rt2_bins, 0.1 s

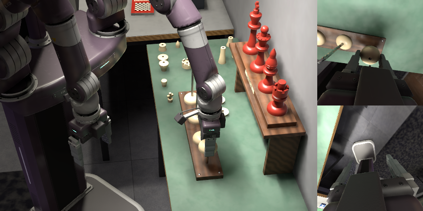R 315 -153 202, 0 0 -100, 0 -100 0, 94. L 494 137 99, 1 0 -100, 71 -70 1, 57. Base. Camera 1049 -726 1163, -49 57 -66, 77 64 -2

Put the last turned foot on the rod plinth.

0 128 128 128 128 128 128 0 128 128 116 128 128 128 116 128 128 128
